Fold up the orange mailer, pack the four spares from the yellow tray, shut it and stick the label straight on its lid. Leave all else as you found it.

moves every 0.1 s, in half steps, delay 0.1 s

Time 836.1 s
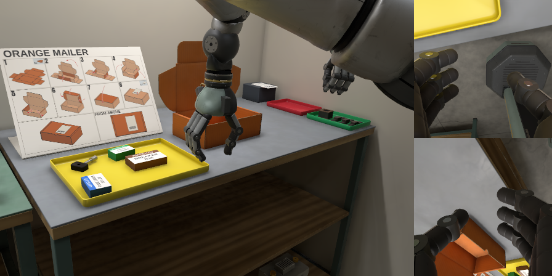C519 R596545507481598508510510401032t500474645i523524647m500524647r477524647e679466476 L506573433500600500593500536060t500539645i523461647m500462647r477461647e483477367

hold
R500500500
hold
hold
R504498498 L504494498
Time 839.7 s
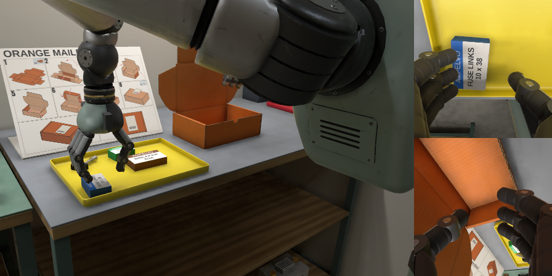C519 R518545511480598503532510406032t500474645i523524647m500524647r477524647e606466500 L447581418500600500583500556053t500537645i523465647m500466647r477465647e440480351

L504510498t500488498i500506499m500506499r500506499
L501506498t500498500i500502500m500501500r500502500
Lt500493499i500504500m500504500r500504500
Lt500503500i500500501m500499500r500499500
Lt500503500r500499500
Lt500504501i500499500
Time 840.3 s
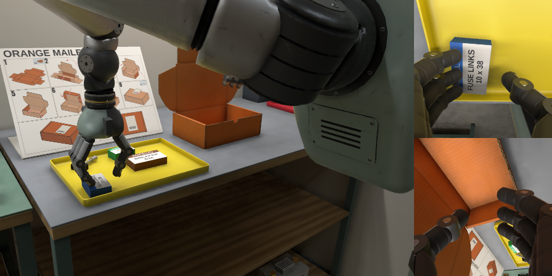C519 R518545511480598503532510406032t500474645i523524647m500524647r477524647e606466500 L447582418499600500583501556046t500532644i523468647m500468647r477468646e440481351

L503498499
L501496498
L492496493
L486496488
L486500488
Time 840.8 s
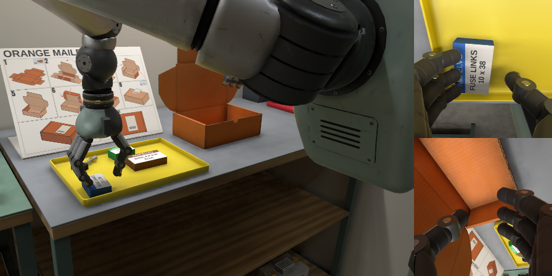C519 R518545511480598503532510406032t500474645i523524647m500524647r477524647e606466500 L445581417500600500583500556050t500534645i523468647m500467646r477468646e440481350

L491502492
L499504497
L510504503
L517502510
L523498513
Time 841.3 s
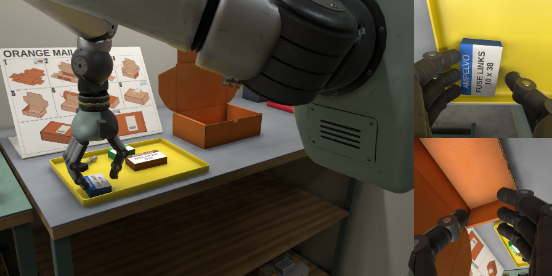C519 R518545511480598503532510406032t500474645i523524647m500524647r477524647e606466500 L445583417500600500583500556050t500534645i523467647m500467646r477467646e440482350

L524498514
L523500513t500502500i500498500m500498500r500498500
Lt500505500i500495500m500495500r500495500
hold
L499498497i500496500m500496500r500496500
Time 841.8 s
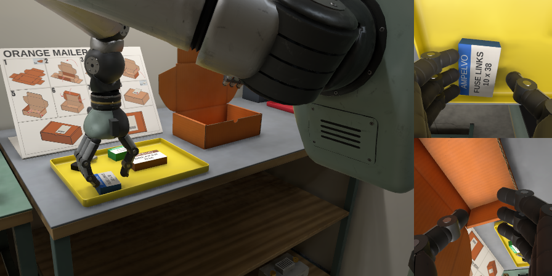C519 R518545511480598503532510406032t500474645i523524647m500524647r477524647e606466500 L449583420500600500583500556056t500537645i523464647m500464646r477464646e440482354

L498500496i500498500m500498500
L499512497
L501524498
L501518498e499504509
hold
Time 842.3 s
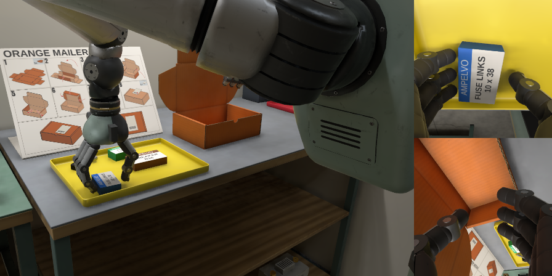C519 R518545511480598503532510406032t500474645i523524647m500524647r477524647e606466500 L449586420500600500583500556059t500539645i523462646m500462646r477462646e440483354

hold
Lt500498500i500502500m500502500r500501500
Lt500495500i500505500m500505500r500505500
Lt500491500i500509500m500509500r500508500
Lt500489500i500511500m500511500r500511500
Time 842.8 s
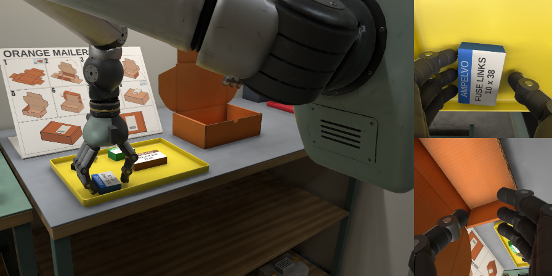C519 R518545511480598503532510406032t500474645i523524647m500524647r477524647e606466500 L449586420500600500583500556052t500536645i523466647m500466646r477466646e440483354

Lt500498499i500501500m500501500r500501500
Lt500494499i500503500m500503500r500503500
Lt500492498i500503499m500503499r500503500
Lt500490498i500505499m500505499r500505499
Li500505499m500505499r500505499
Lm500505499r500505499
Li500505499
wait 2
L502466501
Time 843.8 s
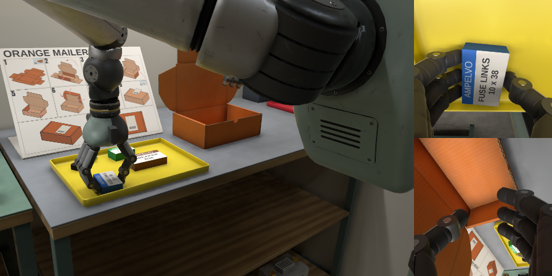C519 R518545511480598503532510406032t500474645i523524647m500524647r477524647e606466500 L449586420500600500583500556041t500529645i523471646m500471646r477471646e440483354

L501438503500496500500
L497440505502476501500
L495458509500456500500
L492470514500444500500
L490478517500438500500
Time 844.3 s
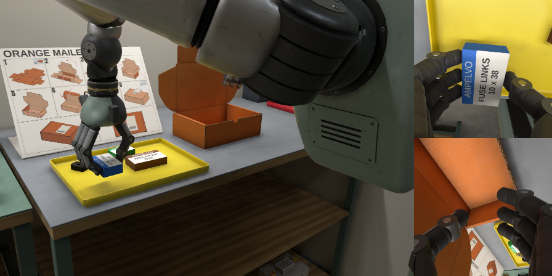C519 R518545511480598503532510406032t500474645i523524647m500524647r477524647e606466500 L447574421500600500568500574041t500529645i523471646m500471646r477471646e441478353

L492482518500436500500e504496521
L493484517501436503500e505492519
L493484517501436503500e507486520
L491484516502436501500e510482522
L490484517502436501500
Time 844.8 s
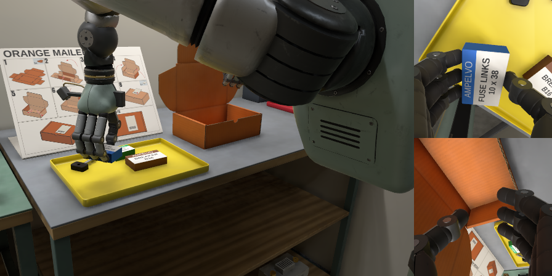C519 R518545511480598503532510406032t500474645i523524647m500524647r477524647e606466500 L445570426500600500513500599041t500529645i523471646m500471646r477471646e442475357

L490484517502436501500
L490486517500436500500
L490488517499436502500e510486527
L492488518501434503500e513482526
L492486518502436501500e507494520
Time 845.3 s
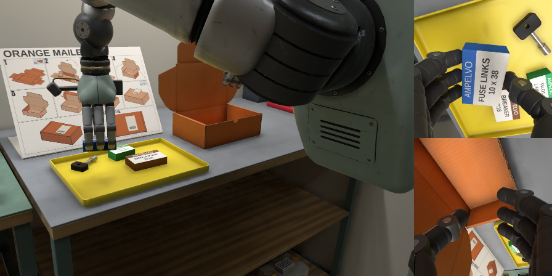C519 R518545511480598503532510406032t500474645i523524647m500524647r477524647e606466500 L441567432500600500454500589041t500529645i523471646m500471646r477471646e444473361

L491490516502436501500
L490492517502436501500e507498525
L490492517500436500500e510490527
L490490517500434500500e508496526
L491494516501434503500
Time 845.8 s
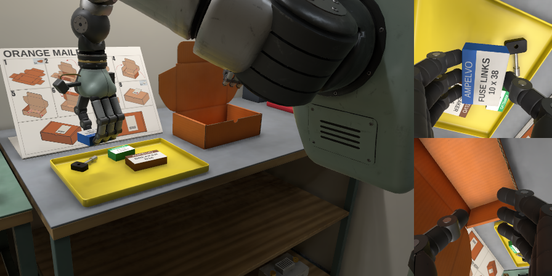C519 R518545511480598503532510406032t500474645i523524647m500524647r477524647e606466500 L438564437500600500408500539041t500529645i523471646m500471646r477471646e445472366

L491496516501436503500
L490494517502436501500e508496526
L491496516502436501500e511492525
L493494517502436501500e507504525
L493496517500436500500e505510524
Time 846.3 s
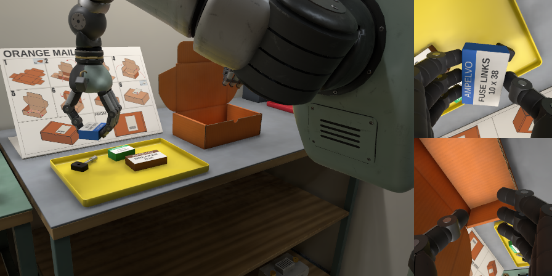C519 R518545511480598503532510406032t500474645i523524647m500524647r477524647e606466500 L435564442500600500401500485041t500529645i523471646m500471646r477471646e447473371

L490496517500434500500e510500527
L490496517502434501500e511498529
L490494517502436501500
L492496514502440501500
L495498509501462503500
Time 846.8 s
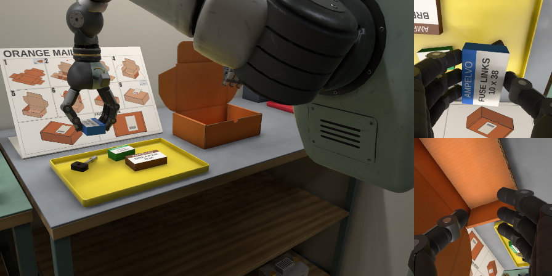C519 R518545511480598503532510406032t500474645i523524647m500524647r477524647e606466500 L432563447500600500428501431041t500529645i523471646m500471646r477471646e448474376

hold
hold
hold
hold
hold
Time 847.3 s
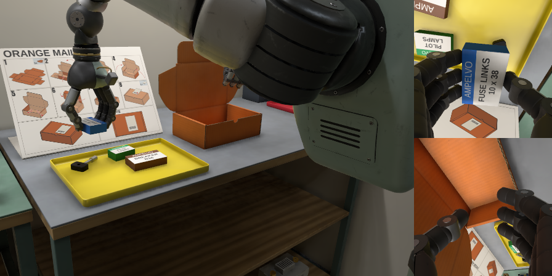C519 R518545511480598503532510406032t500474645i523524647m500524647r477524647e607466500 L431563448499600500436500423041t500529645i523471646m500471646r477471646e448474377

L500498496
hold
hold
hold
B500496497
B501484489
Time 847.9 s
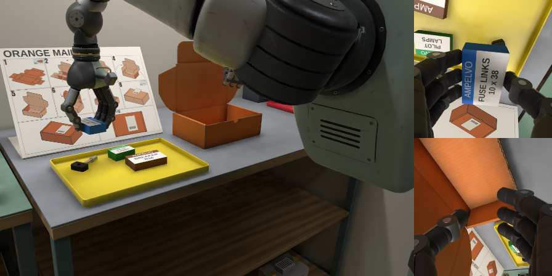C519 R519545512481598504532510406032t500474645i523524647m500524647r477524647e607466500 L432563449500600501435500424041t500529645i523471646m500471646r477471646e448474377

L504498500498500499500 B502469479
B503456471
L515494511499500502500 B503449466
L510496503 B503450467
L500498493 B502457471
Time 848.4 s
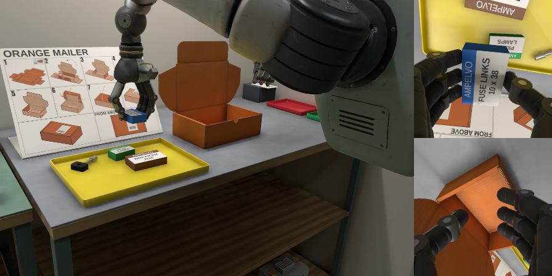C519 R556546536480598505520509403032t500474645i523524647m500524647r477524647e638466512 L462563483499600500427499432041t500529645i523471646m500471646r477471646e467474407

B501471480
B500488491
hold
hold
hold
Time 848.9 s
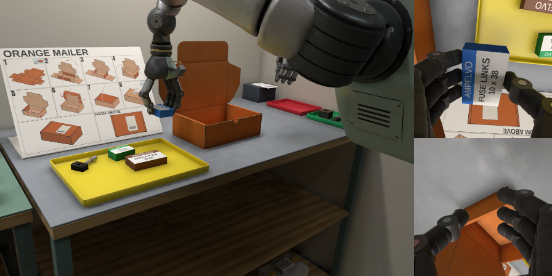C519 R562545538481598506518510402032t500474645i523524647m500524647r477524647e648466515 L466563487500600500425500433041t500530645i523471646m500471646r477471646e473475416

hold
hold
hold
hold
hold
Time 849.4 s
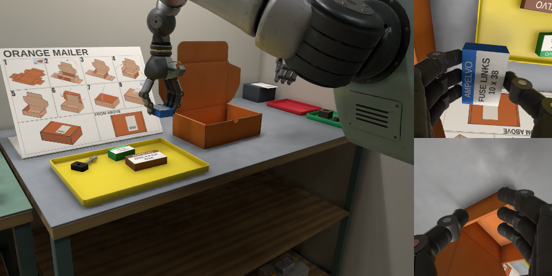C519 R563545539481598506518510402032t500474645i523524647m500524647r477524647e649466515 L468563489500600500425500434041t500529645i523471646m500471646r477471646e474475416

hold
L533498531e529490538
L565498563e553490568
L581496577e562500577
L578498573e561512574
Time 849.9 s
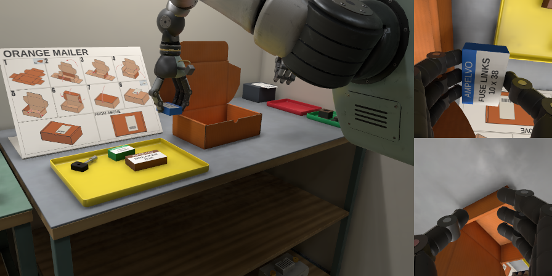C519 R563545539481598506518510402032t500474645i523524647m500524647r477524647e648466515 L478563499500600500425500434041t500530645i523472646m500471646r477471646e482473427

L575498574e569514577
L573500570
L566508561
L556522551
L535546532
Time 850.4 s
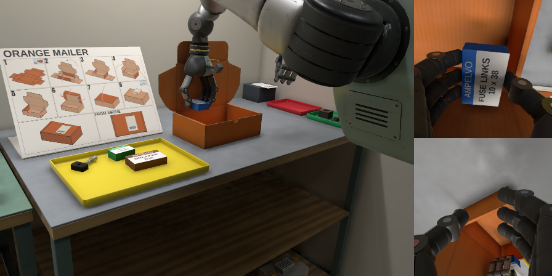C519 R563545539481598506518510402032t500474645i523524647m500524647r477524647e648466515 L496565518500600500425500434041t500530645i523472646m500471646r477471646e500478445

L515566511
L503574499
L499570497
L499556497
L500540496502502501500
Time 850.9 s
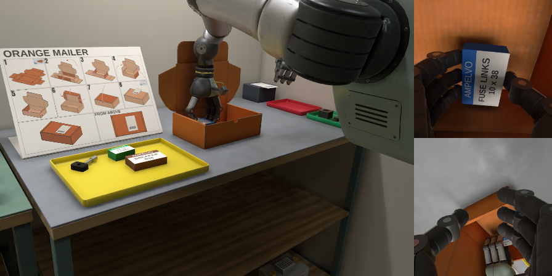C519 R563545539481598506518510402032t500474645i523524647m500524647r477524647e649466515 L498584521500600499425500434041t500530645i523472646m500471646r477471646e500490449

L500520496
hold
hold
hold
Lt500494499i500503500m500503500r500504500
Lt500498500i500501500m500501500r500501500
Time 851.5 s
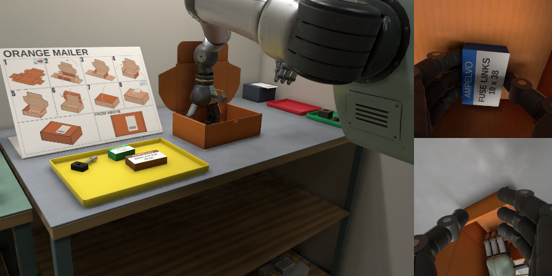C519 R563545539481598506518510402032t500474645i523524647m500524647r477524647e649466515 L498587520500600500425500434041t500530645i523471646m500471646r477471646e499491449

Lt500501500i500499500m500499500r500499500
hold
Lt500501500i500499500m500499500r500499500
Li500499500m500499500r500499500
Lt500503500i500497500m500497500r500497500
Lt500504500i500496500m500496500r500496500
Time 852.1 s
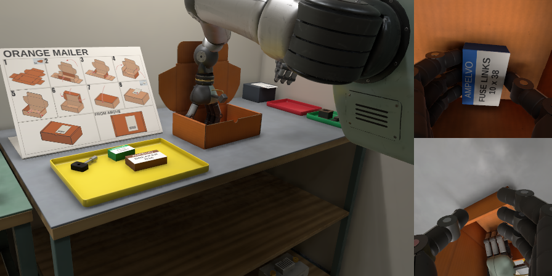C519 R563545539481598506518510402032t500474645i523524647m500524647r477524647e649466515 L498587520500600500425500434045t500532645i523470646m500469646r477469646e499491449

Lm500497500r500497500
Lt500503500
Lm500499500
Li500499500
L501492498
L501454498
L499414495
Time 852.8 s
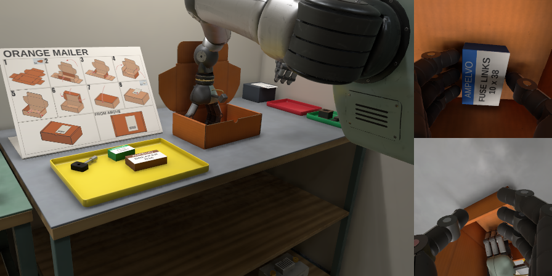C519 R563545539481598506518510402032t500474645i523524647m500524647r477524647e649466515 L498585521500600500425500434052t500536645i523466646m500466646r477466646e500489448

L494400490
L489412482e506446485
L473438463498498499500e484448468
L456468440
L443486423498498499500
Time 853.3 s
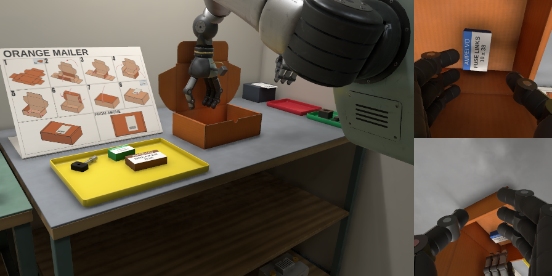C519 R563545539481598506518510402032t500474645i523524647m500524647r477524647e649466515 L494564515500600500425500434052t500536645i523466646m500466646r477466646e494475440

L436496415500496500500
L437498413
L439500414498498499500t500502500i500498500m500498500r500498500e443494430
L435504416498498499500t500505500i500495500m500494500r500494500e451496433
L434510423500496500500t500507500i500493500m500493500r500493500e456502436
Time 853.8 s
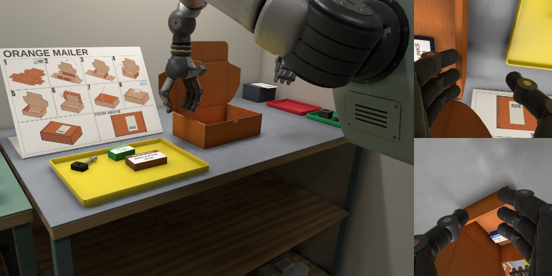C519 R563545539481598506518510402032t500474645i523524647m500524647r477524647e649466515 L476563490500600500427500432055t500537645i523465646m500465646r477465646e476472418

L431516428500496500500e461510440
L427522430498496499500t500501500i500499500m500499500r500499500e465514445
L426524432498494499500t500503500i500498500m500498500r500498500
L426522432t500506500i500495500m500495500r500495500
L426522432499496502500t500509500i500491500m500491500r500491500
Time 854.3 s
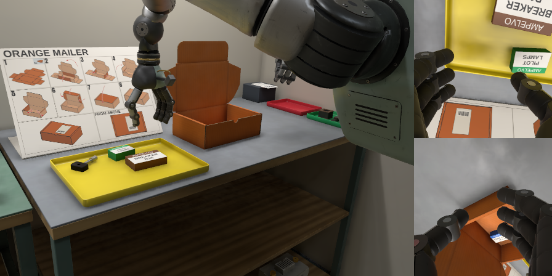C519 R563545539481598506518510402032t500474645i523524647m500524647r477524647e648466515 L456570471501600500430501429066t500543645i523459646m500459646r477459646e466475401

L431522435499494502500t500509500i500491500m500491500r500491500
L460512461
L489502487
hold
hold
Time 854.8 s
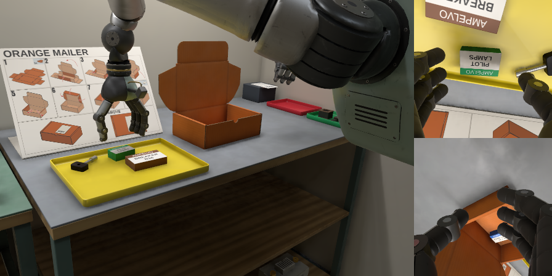C519 R563545539481598506518510402032t500474645i523524647m500524647r477524647e648466515 L446573462501600500432500427083t500551645i523451646m500451646r477451646e463478394

L503498499
hold
hold
L503498499
hold
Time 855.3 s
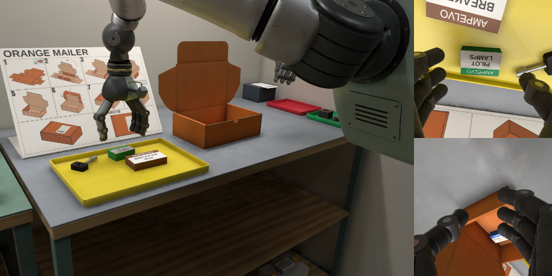C519 R563545539481598506518510402032t500474645i523524647m500524647r477524647e648466515 L446573462500600499432500427083t500551645i523450646m500450646r477450646e463478394

hold
hold
L503518499t500498500i500502500m500502500r500502500e500506507
L504538500502500501500e497518510
L504544500t500496500e493528508
L503538499501502498500t500493500i500503500m500503500r500503500e492534507
